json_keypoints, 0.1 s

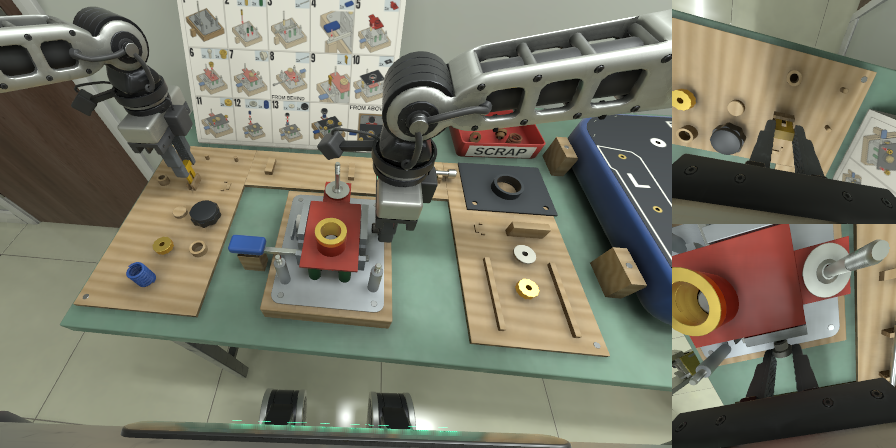R 365 -66 66, 0 0 -100, 100 -6 0, 22. L 502 290 52, 0 -1 -100, 100 -6 0, 23. Base. Head 2 55. Camera 112 2 431, 57 2 -82, 3 -100 0
{"right": {"points": [365.1, -65.3, 185.8, 344.4, -64.4, 65.8, 386.0, -67.0, 65.8]}, "left": {"points": [502.2, 291.1, 171.8, 523.1, 288.7, 51.7, 480.2, 291.4, 51.9]}, "base": [0.0, 0.0, 0.000], "head": [0.028, 0.960]}

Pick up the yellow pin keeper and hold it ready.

{"right": {"points": [365.8, -63.9, 185.3, 356.0, -63.6, 65.3, 375.9, -64.8, 65.3]}, "left": {"points": [502.1, 291.1, 171.8, 511.6, 289.5, 51.7, 491.5, 290.7, 51.8]}, "base": [0.0, -0.2, -0.001], "head": [0.030, 0.958]}
